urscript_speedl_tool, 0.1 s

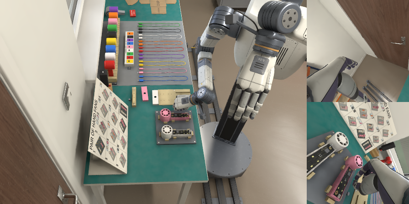R 176 1263 896, -3 94 34, -100 -1 -6, 0, tips 15 37 124, 16 57 125, 6 44 73, -9 41 64, -21 39 58. L 242 584 453, 0 100 0, 41 0 91, 96, tips 15 12 123, 21 -106 124, 4 -106 125, -13 -107 122, -28 -104 102. Base. Camera 1342, 2 80 60, 100 -2 0

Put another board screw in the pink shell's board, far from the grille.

speedl(in_tool([0.072, -0.110, 0.027, 0.03, 0.01, -0.01]), a=5) # right
rq_move(255) # right
set_thumb([0.000, 0.000, 0.000]) # right
set_index([0.000, 0.000, 0.000]) # right
set_middle([0.000, 0.000, 0.000]) # right
set_ring([0.000, 0.000, 0.000]) # right
set_little([0.000, 0.000, 0.000]) # right
speedl(in_tool([0.000, 0.000, 0.000, 0.00, 0.00, 0.00]), a=5) # left
rq_move(0) # left
set_thumb([0.000, 0.000, 0.000]) # left
set_index([0.000, 0.000, 0.000]) # left
set_middle([0.000, 0.000, 0.000]) # left
set_ring([0.000, 0.000, 0.000]) # left
set_little([0.000, 0.000, 0.000]) # left
set_base([0.000, 0.000, 0.00])
